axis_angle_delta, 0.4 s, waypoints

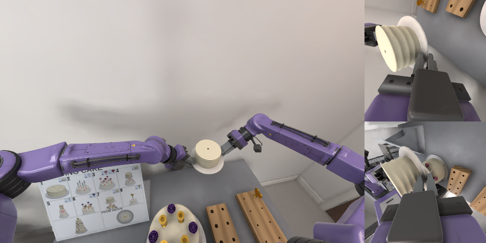R 442 -275 347, -8 75 -65, 7 -65 -76, 12. L 424 -122 346, 8 -69 -71, -8 71 -70, 12. Base. Camera 134 -19 829, 76 -16 -63, -21 -98 0

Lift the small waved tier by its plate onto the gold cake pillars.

right position: -0.1 0.3 0.2; rotation: 0.96 -0.06 0.29 0.5; gripper: 1.1
left position: 0.0 -0.2 0.2; rotation: -0.98 -0.15 0.13 0.7; gripper: 1.1
base: -0.4 0.0 -0.3
